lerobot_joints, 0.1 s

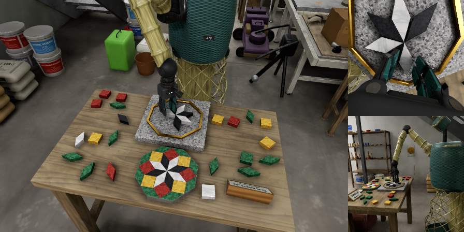R joints 141 23 10 126 122 29 19, 585 -252 71, -1 0 -100, 50 -87 0, 43. Torso joints 635. Base. Camera 1458 -282 852, -72 5 -69, 6 100 1
{"j1.pos": 141.0, "j2.pos": 22.7, "j3.pos": 10.4, "j4.pos": 125.8, "j5.pos": 122.0, "j6.pos": 29.3, "j7.pos": 18.5, "grip.pos": 39, "t1.pos": 634.7, "forward.pos": 0.0, "left.pos": 0.0, "turn_left.pos": 0.0}

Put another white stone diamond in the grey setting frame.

{"j1.pos": 141.0, "j2.pos": 22.7, "j3.pos": 10.4, "j4.pos": 125.9, "j5.pos": 122.0, "j6.pos": 29.2, "j7.pos": 18.5, "grip.pos": 44, "t1.pos": 634.7, "forward.pos": 0.1, "left.pos": 0.0, "turn_left.pos": 0.0}
